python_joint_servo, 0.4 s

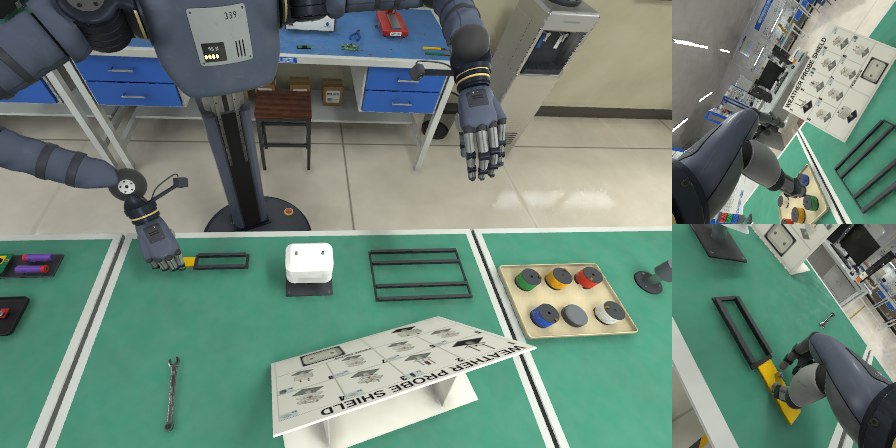R joints 56 70 -108 124 3 -49 89, 384 -265 24, 0 0 -100, 99 12 0, 12, tips 14 28 124, 15 65 125, 6 43 74, -10 40 66, -21 39 59. L joints 109 74 -108 105 77 -34 0, 610 347 347, 42 10 -90, -77 56 -30, 92, tips 15 6 124, 21 -101 125, 4 -100 126, -12 -101 122, -27 -97 106. Torso joints 768. Camera 901 -137 763, -50 32 -80, 45 89 8
right.servo_j([0.978, 1.221, -1.883, 2.170, 0.047, -0.854, 1.549])
right.gripper.move(0.012)
right.move_thumb(0.014, 0.028, 0.124)
right.move_index(0.015, 0.065, 0.125)
right.move_middle(0.006, 0.043, 0.074)
right.move_ring(-0.010, 0.040, 0.066)
right.move_little(-0.021, 0.039, 0.059)
left.servo_j([1.904, 1.289, -1.883, 1.827, 1.340, -0.590, 0.008])
left.gripper.move(0.092)
left.move_thumb(0.015, 0.006, 0.124)
left.move_index(0.021, -0.101, 0.125)
left.move_middle(0.004, -0.100, 0.126)
left.move_ring(-0.012, -0.101, 0.122)
left.move_little(-0.027, -0.097, 0.106)
torso.move(0.768)

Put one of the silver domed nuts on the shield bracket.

right.servo_j([0.989, 1.219, -1.898, 2.169, 0.039, -0.853, 1.558])
right.gripper.move(0.006)
right.move_thumb(0.014, 0.032, 0.124)
right.move_index(0.015, 0.061, 0.125)
right.move_middle(0.006, 0.044, 0.075)
left.servo_j([1.904, 1.289, -1.883, 1.827, 1.341, -0.590, 0.007])
left.gripper.move(0.091)
left.move_ring(-0.012, -0.100, 0.121)
left.move_little(-0.028, -0.100, 0.105)
